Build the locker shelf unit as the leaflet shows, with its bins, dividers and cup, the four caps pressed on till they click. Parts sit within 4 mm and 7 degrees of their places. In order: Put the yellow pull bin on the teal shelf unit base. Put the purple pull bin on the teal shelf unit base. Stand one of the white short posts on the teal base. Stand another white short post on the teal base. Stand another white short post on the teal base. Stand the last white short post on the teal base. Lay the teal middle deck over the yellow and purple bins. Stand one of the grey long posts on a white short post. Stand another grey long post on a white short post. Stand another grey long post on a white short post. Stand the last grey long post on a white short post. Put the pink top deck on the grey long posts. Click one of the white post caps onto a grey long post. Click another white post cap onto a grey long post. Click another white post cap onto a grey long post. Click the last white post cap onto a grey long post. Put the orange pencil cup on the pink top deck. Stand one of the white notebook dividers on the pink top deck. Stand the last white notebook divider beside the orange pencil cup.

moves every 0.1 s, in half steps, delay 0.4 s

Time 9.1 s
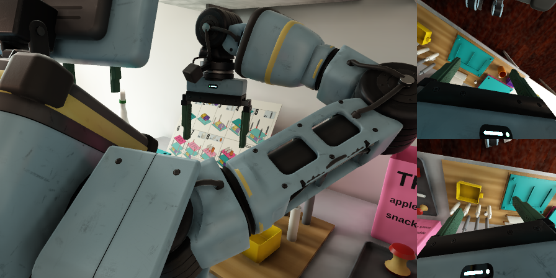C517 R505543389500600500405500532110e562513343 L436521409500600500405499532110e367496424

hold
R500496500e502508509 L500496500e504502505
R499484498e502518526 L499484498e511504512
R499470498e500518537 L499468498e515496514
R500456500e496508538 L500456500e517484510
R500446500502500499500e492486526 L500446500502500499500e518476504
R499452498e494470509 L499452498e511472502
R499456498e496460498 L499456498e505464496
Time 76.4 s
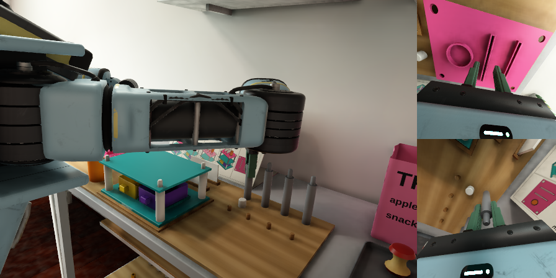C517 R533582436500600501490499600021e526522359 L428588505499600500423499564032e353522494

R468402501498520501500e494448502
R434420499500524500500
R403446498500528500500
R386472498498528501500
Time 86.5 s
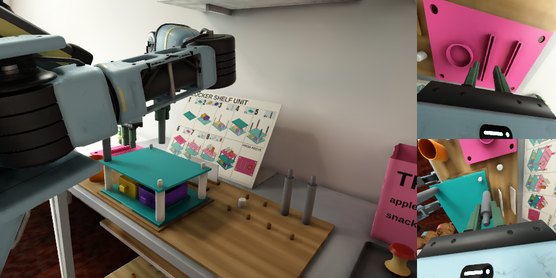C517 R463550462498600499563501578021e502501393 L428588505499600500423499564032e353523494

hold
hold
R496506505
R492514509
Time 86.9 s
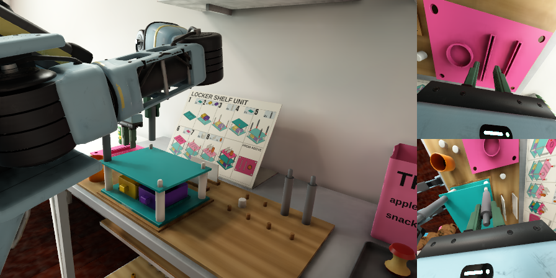C517 R457549464498600500563501578021e496501398 L428588505499600500423499564032e353523494

R493520508
R497522502
R498528501
R500532500
R500522500499500498500
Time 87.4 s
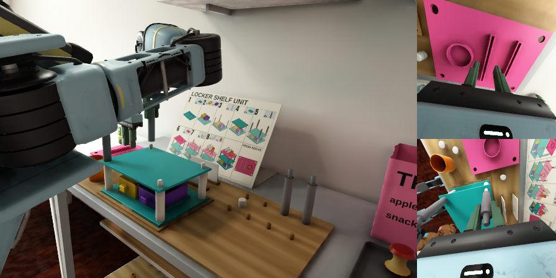C517 R456550465498600500563502578021e495501398 L428588505499600501423499564032e353523494

hold
hold
hold
R500504500500500500525
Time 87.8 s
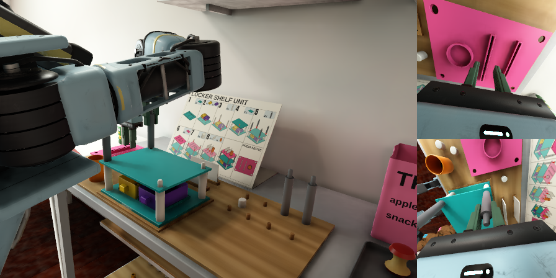C517 R456555465498600500563502578021e495504399 L428588505499600501423499564032e353523494

hold
hold
hold
R500484500
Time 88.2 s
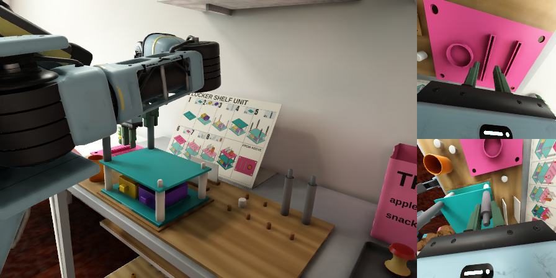C517 R456557465499600499563501578021e495505399 L428588505499600501423499564032e353523494

R500460500
R502438499
R505426496
R523432488498500501497
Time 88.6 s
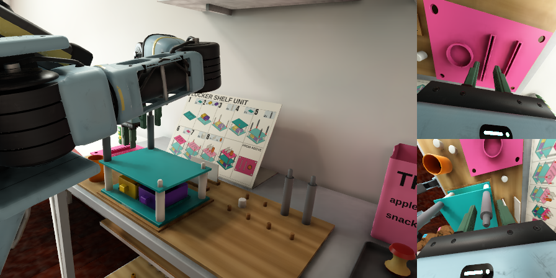C517 R456557465499600499563501578046e495505399 L428588505499600500423499564032e353523494

R554454475
R584474462
R602490453
R609498448
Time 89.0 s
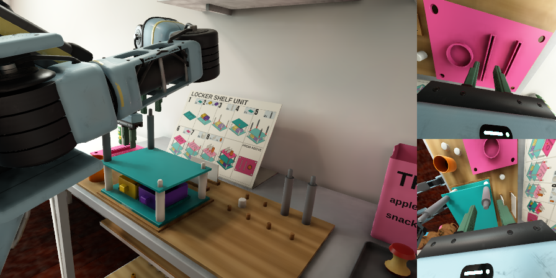C517 R457543465499600499563501578046e494499399 L428588505499600501423499564032e353523494

R610502447
R610502447
R610500447
R607500447e542504433
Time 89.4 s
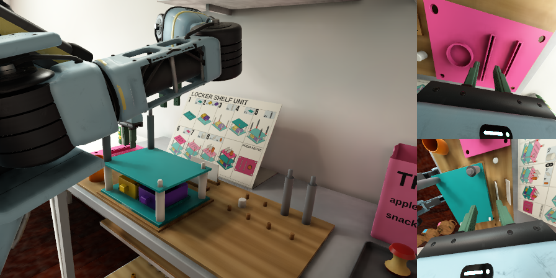C517 R475539457499600499563502578043e504497389 L428588505499600500423499564032e353523494

R607500447e537502432
R610500447
R610500447502502499500
R609500445
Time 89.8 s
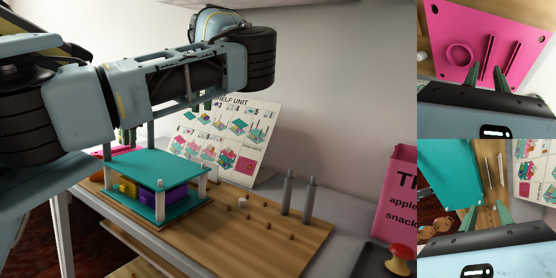C517 R499539445499600499563501578043e517499374 L428588505499600500423499564032e353523494

R609500445
R610500447
R610502447500500500500
R598518451
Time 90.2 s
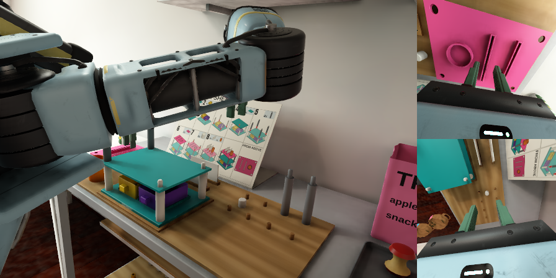C517 R523539433499600500564501577043e524501360 L428588505499600500423499564032e353523494

R580544460
R554574475
R526598488500500497500e509536478
R508600497
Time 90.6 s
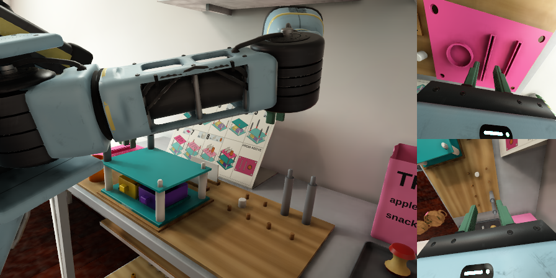C517 R547540422499600500564501577043e527503351 L428588505499600501423499564032e353523494

R500578500
R498548501
R500520500
R500504500
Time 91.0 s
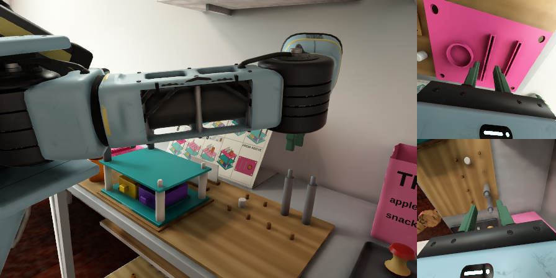C517 R556557417500600500563500577043e529509346 L428588505499600501423499564032e353522494

hold
hold
R500526500
R500554500
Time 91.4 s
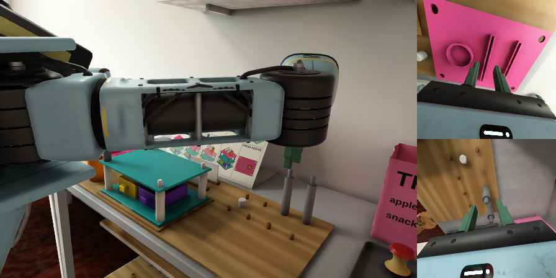C517 R556565417500600500564500577043e530514345 L428588505499600500423499564032e353522494

R500570500
R500566500
R500552500499498498500
R500532500499498498469
R500514500
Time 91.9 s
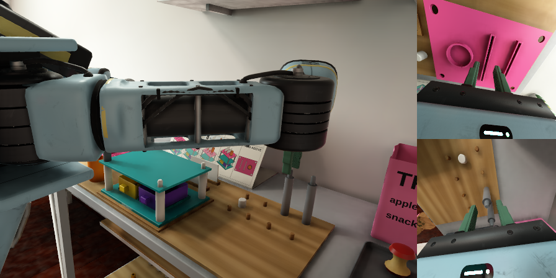C517 R556571417500600500564500577043e530516344 L428588505499600501423499564032e353522494

R500504500
hold
R500494500
R500474500
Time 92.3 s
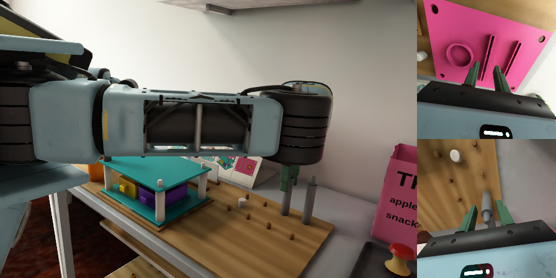C517 R556582417500600499563500578038e530521345 L428588505499600500423499564032e353522493

R500446500
R500418500501502502500
R496402501
R472402506e497452500
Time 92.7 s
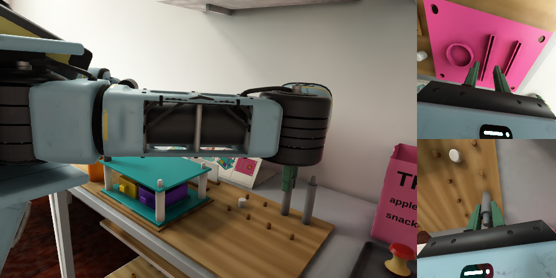C517 R556582417500600499563500578021e530521345 L428588505499600501423499564032e353522494

R442414513
R409438519
R385460524
R374478525
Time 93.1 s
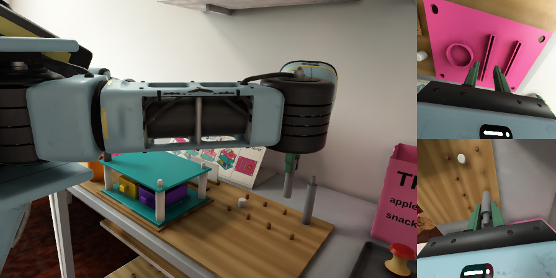C517 R556569417500600500564500577021e530515344 L428588505499600500423499564032e353522494

R370486527500500503500
R370490527
R378492527e488486541
R401492522e487484540
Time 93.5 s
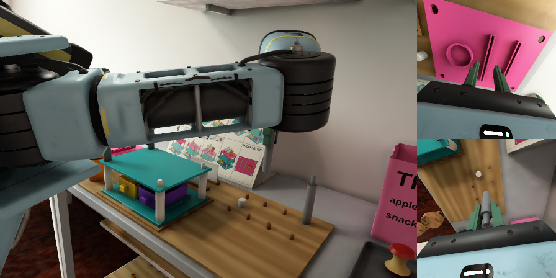C517 R538552421501600500564500577021e529508345 L428588505499600501423499564032e353523494

R428494514e490488530
R463498508
R487500502
hold
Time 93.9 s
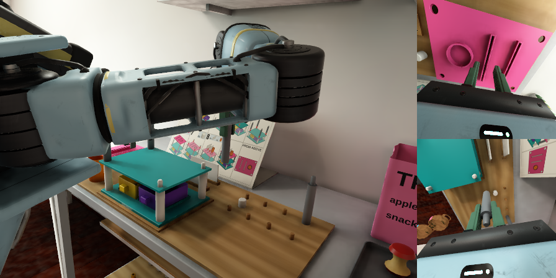C517 R511549426500600500564500577021e527506352 L428588505499600500423499564032e353523494

hold
R495508506
R491516512497500500500
R493522508
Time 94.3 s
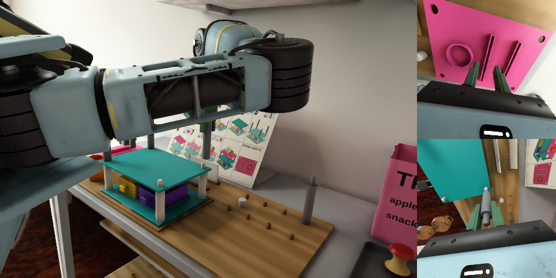C517 R501549428499600500564501577021e526504356 L428588505499600500423499564032e353523494

R497524502
R500530500
R500532500
R500520500
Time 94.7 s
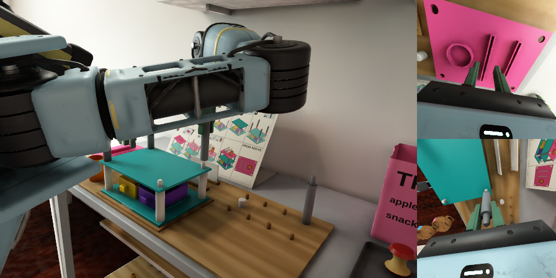C517 R500551430499600499563501577021e526505358 L428588505499600501423499564032e353523494

hold
R500504500
hold
R500504500500498500525
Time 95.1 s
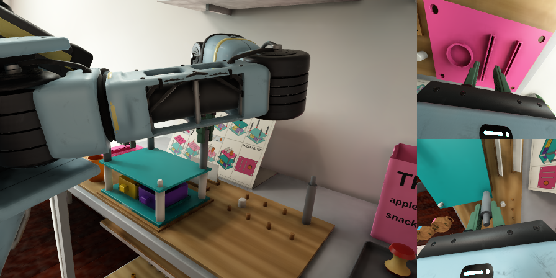C517 R499557430499600499564501577021e526508358 L428588505499600501423499564032e353523494

hold
R500504500500500500500
hold
R500494500
R500472500
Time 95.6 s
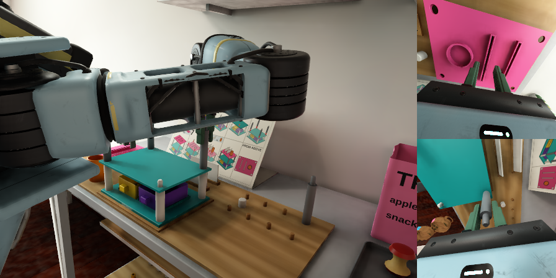C517 R499557430499600499563501578032e526508358 L428588505499600500423499564032e353523494

R501448502
R501428502
R508420497500500500497
R532430489
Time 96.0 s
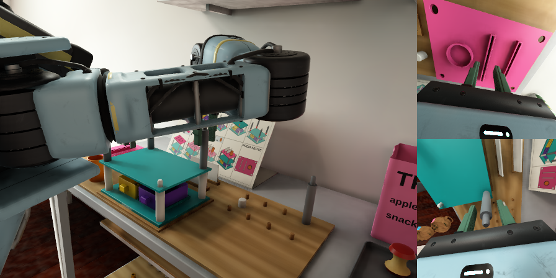C517 R499556430499600499563501577046e526508358 L428588505499600500423499564032e353523494

R563448480e504478472
R593468470e510490457
R610484463e512492449
R616496461e509490446
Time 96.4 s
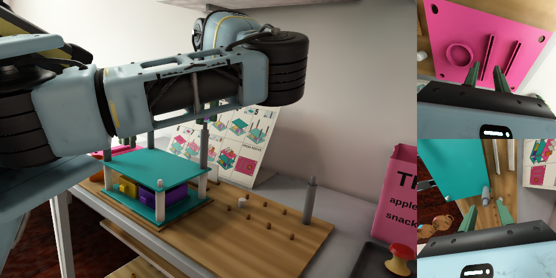C517 R500543430499600499563501578044e525502359 L428588505499600501423499564032e353523494

R614498462e506492455
R616500461500500500500
R617502462
R617508462502502499500
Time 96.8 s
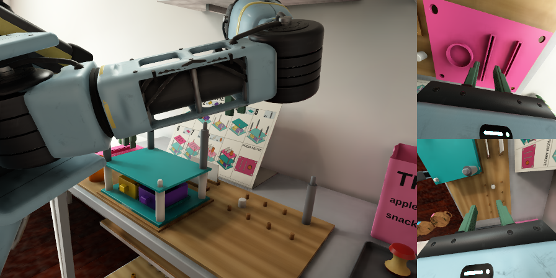C517 R521535423499600499563501577043e527499350 L428588505499600500423499564032e353523494

R611520464
R598548467
R581578474
R552600483
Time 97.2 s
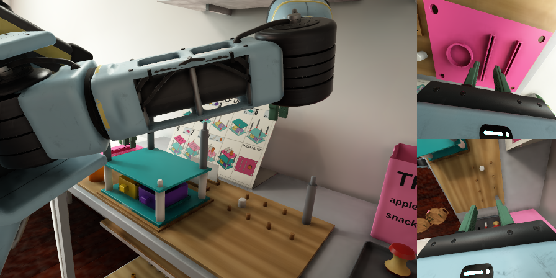C517 R543535416499600499563502577043e528499343 L428588505499600501423499564032e353523494

R525608494
R509590498
R503564500
R498532501502500499500
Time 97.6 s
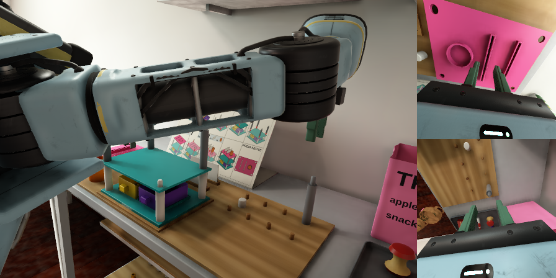C517 R566548408499600499564501577043e529504342 L428588505499600501423499564032e353523494

R498512501
hold
hold
R498526501
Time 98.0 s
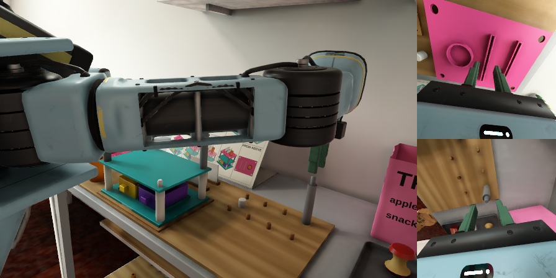C517 R568565407499600499564501577043e530512341 L428588505499600501423499564032e353523494

R498556501e500514497
R500572500499498498500
R503566500
R500552500
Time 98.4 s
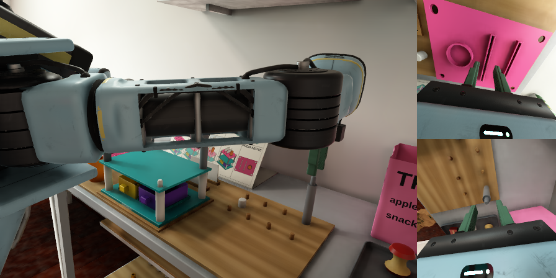C517 R568566407500600500564500577043e530513340 L428588505499600501423499564032e353523494

R500532500502500499469
R500514500
hold
R500500500
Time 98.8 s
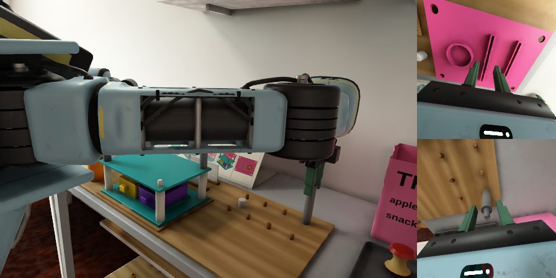C517 R568580407500600499563500578043e531517340 L428588505499600500423499564032e353523494

hold
hold
R500496500
R500476500
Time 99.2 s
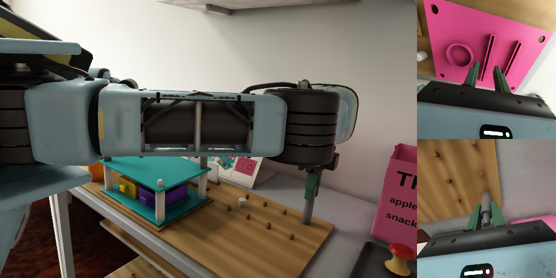C517 R567583407501600500563500578021e531519340 L428588505499600501423499564032e353523494

R500450500
R500424500
R497408500500500503500
R479404498
R455414496
R421438492
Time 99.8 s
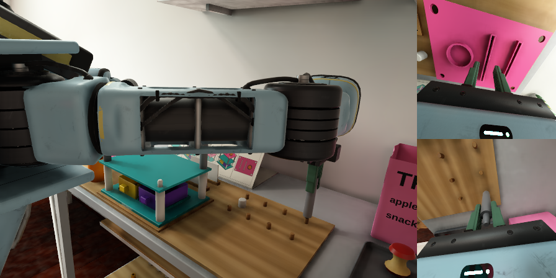C517 R568576407501600500563499578021e531517340 L428588505499600500423499564032e353523494

R392460489e501482454
R379478486498502501500e500488460
R375488487e497494470
R374494489500500503500e499496478
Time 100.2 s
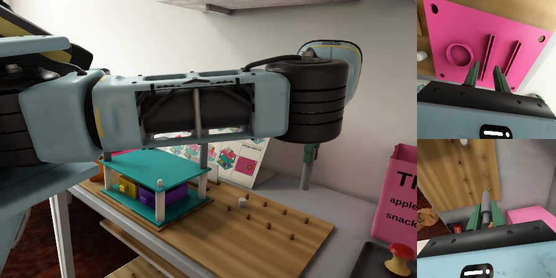C517 R563558407500600500563500578021e530510337 L428588505499600500423499564032e353523494

R374494489e499496488
R374492489e499492498
R373494488e499490508
R374494489500500503500e498482517
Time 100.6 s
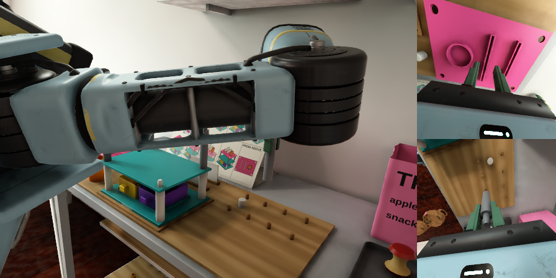C517 R539552404501600500564499577021e530507329 L428588505499600500423499564032e353523494

R374494489
R374494489498500504500
R382492489
R406496491
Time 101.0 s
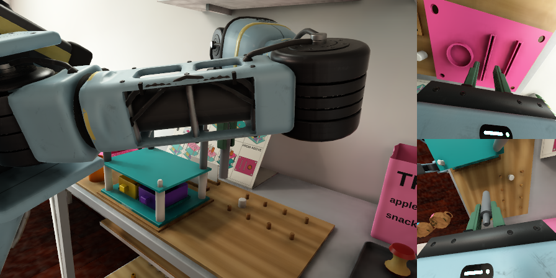C517 R508549401500600501563499577021e530506328 L428588505499600501423499564032e353522494

R432498493
R463500498
R487500500
R498500501501500502500
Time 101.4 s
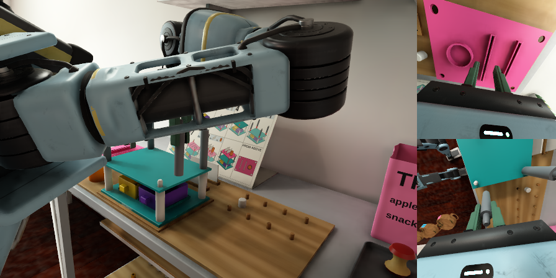C517 R483548399499600500563501577021e529501336 L428588505499600500423499564032e353523494

hold
R498500501
R493508508
R488516511499500498500
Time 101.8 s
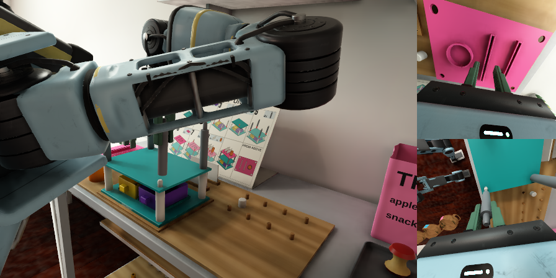C517 R477548398498600500563501577021e528499341 L428588505499600500423499564032e353523494

R492522509
R497524502
R500530500e503508498
R502532499
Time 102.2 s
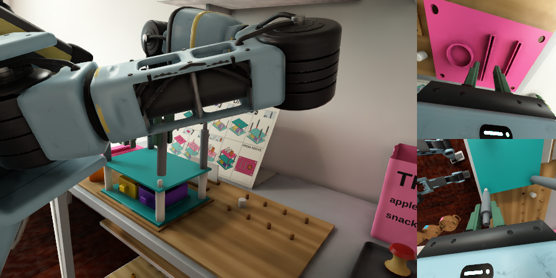C517 R476549399498600500563501577021e528500341 L428588505499600501423499564032e353523494

R500520500
hold
hold
R500502500
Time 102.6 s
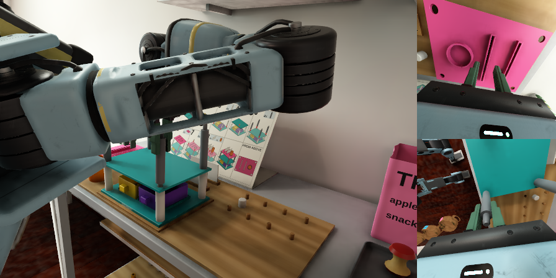C517 R475555400498600500563501577021e528501344 L428588505499600500423499564032e353523494

L500504500
L500524500
L500544500
L500544500
R500502500500500500525 L500530500500500500468
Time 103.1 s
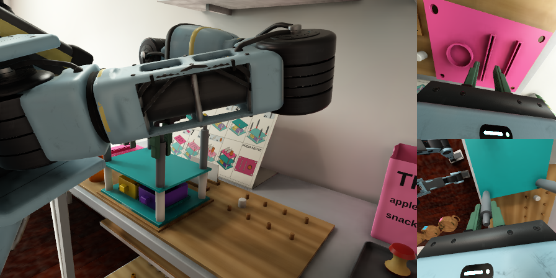C517 R475556400498600500563501577021e528502344 L428588505499600501423499564032e353523494

L502516499e502498499
Le502494499
L501502502
R500496500 L501498502
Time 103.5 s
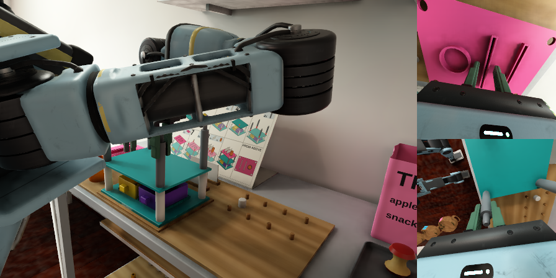C517 R475556400498600500563501577021e528502344 L428595505499600500423499564032e353526493

R501474502 L500478500
R501446502 L500450500
R500424500501494502500 L500418500
R506414501501488502494 L499400498
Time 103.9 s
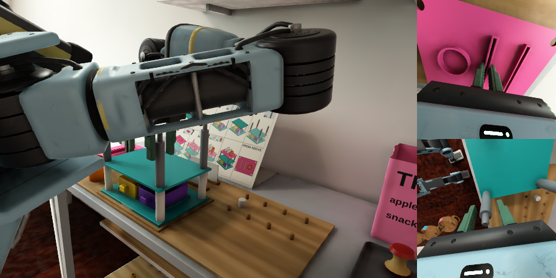C517 R475556400498600500563501577046e528502344 L428596505499600500423499564011e354526493

R531424514500480500500 L500390500e496450501
R559444528499474498500 L500392500e499446498
R588468541499472498500 L500394500500502500500
R606486548500474500500 L502392499
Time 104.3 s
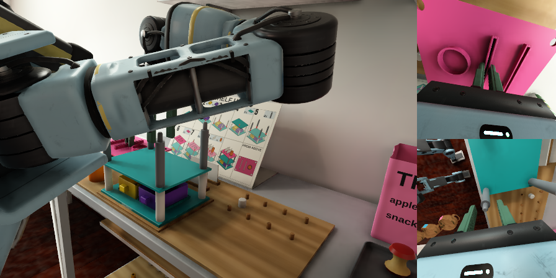C517 R475544400498600500561501579046e528498343 L428584505499600501423499564011e353523494

R614498552500472500500e504518505 L502394499
R614502552502468499500e502512509 L502394496e511452494
R613510553502464496500e500514520 L510406477e516452491
R608522551502462496500e500518527 L522420456e524458489
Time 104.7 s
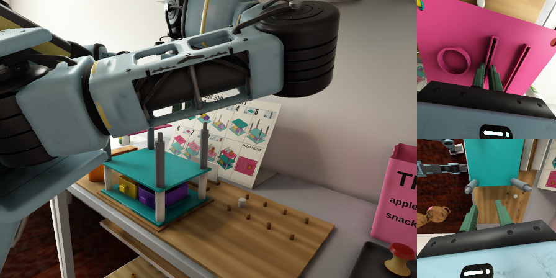C517 R490533407498600500545501589040e527495342 L428561505500600501424499565011e352512493

R596552545500458497500e502528526 L537450432500500500500e536474491
R579580538500454497500e503536520 L546476415e543480490
R551608524500456497500 L549496408e547486490
R526620511500462497500 L549498406e550486487
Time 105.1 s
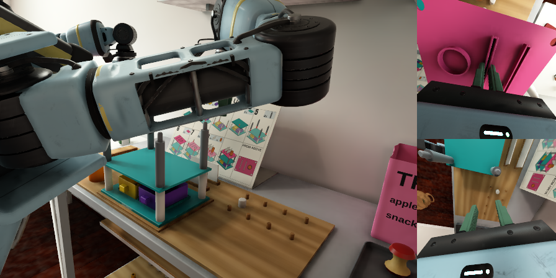C517 R514535418499600500522500598040e528499344 L430540502500600501424499564011e354502492

R510626503503468498500 L549498406
R501626502502472499500 L549498406
R498626501500476497500 L549500406
R498618501500478497500 L547500407
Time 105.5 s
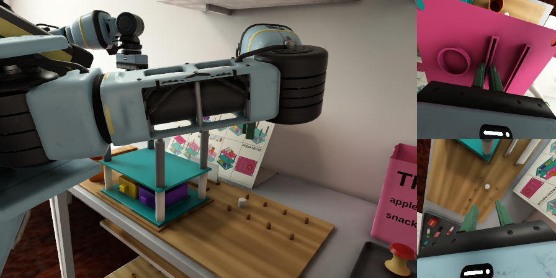C517 R528553425499600500490500600040e528506349 L439535484500600501423499564011e363497490

R499592498502484499500 L547500407497500500500e564486469
R499564498500490500500 L549498406e565484463
R500532500 L549498406e569488458
L545504411500500500500e565490456
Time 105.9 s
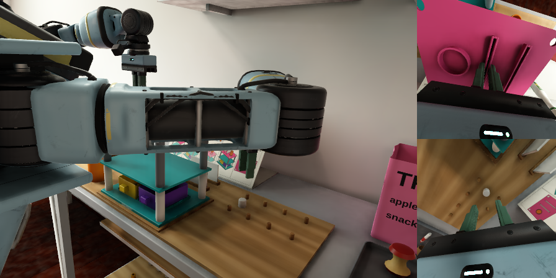C517 R528580425500600500471500596040e529518348 L450535464500600501423499564011e376495486

L535508431
L524514452
L512512476
hold
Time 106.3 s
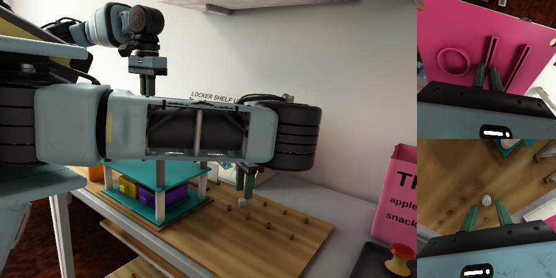C517 R528592425500600500464500593040e529525349 L459536446500600500423500564011e390493478

hold
hold
R500526500
R499550498
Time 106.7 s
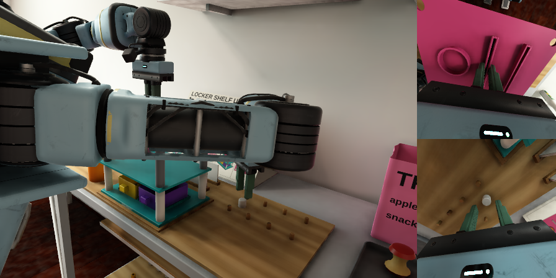C517 R528591425500600500464500593040e529525349 L465538435500600500423500564011e398492472

R497552500
R498532501502500499472
R500516500
hold
